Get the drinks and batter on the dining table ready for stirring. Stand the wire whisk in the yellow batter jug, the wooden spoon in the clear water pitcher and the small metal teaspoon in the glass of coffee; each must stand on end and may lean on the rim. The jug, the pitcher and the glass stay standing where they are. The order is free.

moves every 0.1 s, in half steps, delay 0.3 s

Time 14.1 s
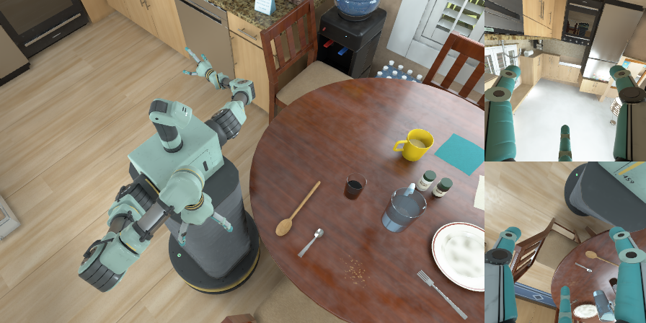C558 R450741346500600500570500572142t500418647i571541647m429541647e398706305 L396836628432497573443564449143t500582647i571459646m429459646e471804534

L443584476491506490500
L455568477493506491500
L469550482
L478536485498504495500
L486522491
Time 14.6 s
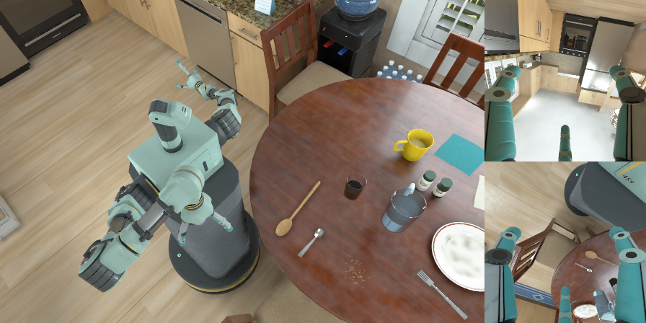C558 R449741346500600500570500572142t500418647i571541647m429541647e398706305 L382855623434507575445564446143t500582647i571459646m429459646e452813529

L491510495499502497500
hold
hold
hold
hold
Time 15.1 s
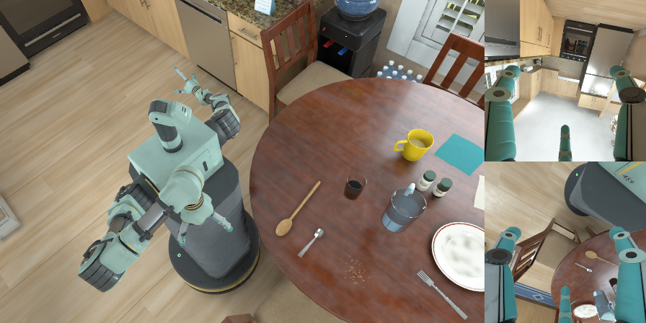C558 R449741346500600500570500572142t500418647i571541647m429541647e398706305 L379860621436509576446565446143t500582647i571459646m429459646e446815527

hold
hold
R496498499 L500500500
R496496499
L498500499
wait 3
